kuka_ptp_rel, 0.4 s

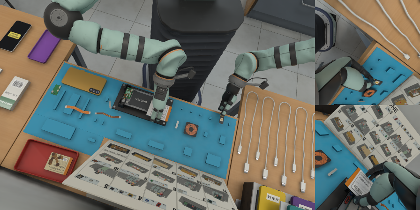R joints 51 50 -77 120 54 -110 143, 418 -172 75, 3 0 -100, 93 -38 3, 53, tips 13 7 105, 18 72 105, 3 73 106. L joints 69 39 -117 109 0 -61 -43, 431 65 40, 86 -51 -6, 9 4 99, 0, tips 14 -35 104, 15 -44 105, 5 -38 52. Torso joints 303. Base. Camera 647 -244 724, -36 10 -93, 7 99 8

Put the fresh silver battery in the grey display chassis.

R: PTP_REL {A1 -5.57, A2 10.74, A3 -3.06, A4 9.33, A5 -7.69, A6 4.35, A7 1.26}
R: GRIP(38.2)
L: PTP_REL {A1 0.13, A2 0.07, A3 0.01, A4 0.06, A5 0.07, A6 0.08, A7 -0.03}
